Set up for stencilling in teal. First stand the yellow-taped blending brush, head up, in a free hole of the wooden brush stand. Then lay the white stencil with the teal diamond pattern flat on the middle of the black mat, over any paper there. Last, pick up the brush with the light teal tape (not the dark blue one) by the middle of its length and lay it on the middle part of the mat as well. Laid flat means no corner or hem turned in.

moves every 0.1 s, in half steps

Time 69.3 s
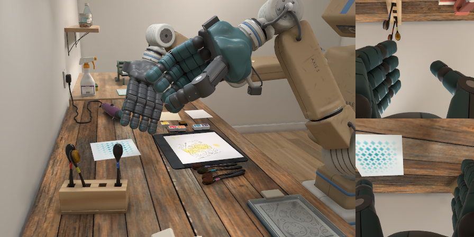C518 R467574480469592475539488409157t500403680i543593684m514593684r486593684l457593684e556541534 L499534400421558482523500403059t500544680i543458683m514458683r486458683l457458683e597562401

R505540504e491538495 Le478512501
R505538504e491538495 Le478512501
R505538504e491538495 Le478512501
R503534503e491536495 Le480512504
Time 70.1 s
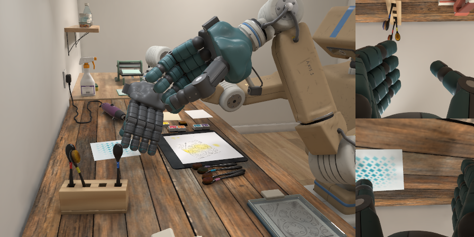C518 R467590479469591475539488409157t500403680i543593684m514593684r486593684l457593684e552564534 L499534400421559482523500403059t500544680i543458683m514458683r486458683l457458683e590566399

R505508504e495508496 Le489508507
R505504504e497498497
hold
R505498504
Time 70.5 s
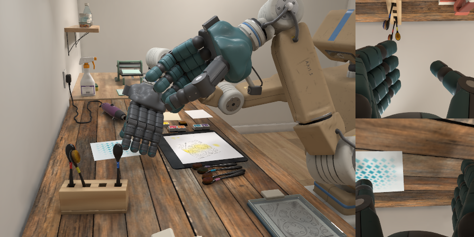C518 R467591480468591475539488409157t500403680i543593684m514593684r486593684l457593684e552567534 L499534400421558482523500403059t500544680i543458683m514458683r486458683l457458683e589566399

hold
hold
hold
R497506501
R490514499497502501500
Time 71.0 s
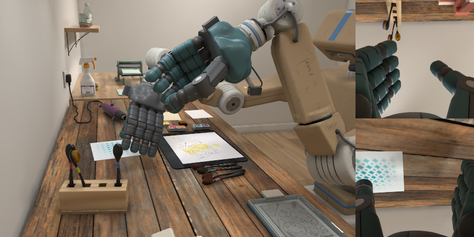C518 R466591480469592475539488409157t500403680i543593684m514593684r486593684l457593684e552567534 L499534400421558481523500403059t500544680i543458683m514458683r486458683l457458683e589566399

R486522497
R487526500
R494520500
R499512502
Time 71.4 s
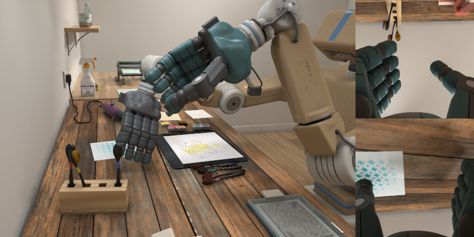C518 R463597479468591474538487408157t500403680i543593684m514593684r486593684l457593684e552566534 L498534400421558481523500403059t500544680i543458683m514458683r486458683l457458683e589566399

R503504503
R505500504
hold
hold
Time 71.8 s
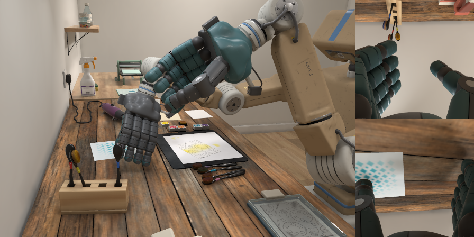C518 R463598479468591474538487408157t500403680i543593684m514593684r486593684l457593684e552567534 L498534400421558482523500403059t500544680i543458683m514458683r486458683l457458683e589566399

hold
hold
R504498506
hold
R504498506
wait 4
R506500502
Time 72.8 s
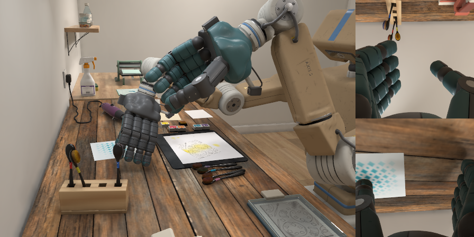C518 R463598479468591474538487408157t500403680i543593684m514593684r486593684l457593684e552568534 L498534400421558482523500403059t500544680i543458683m514458683r486458683l457458683e589566399

R506504502502500501500
R506506502
R506504502
R506506502
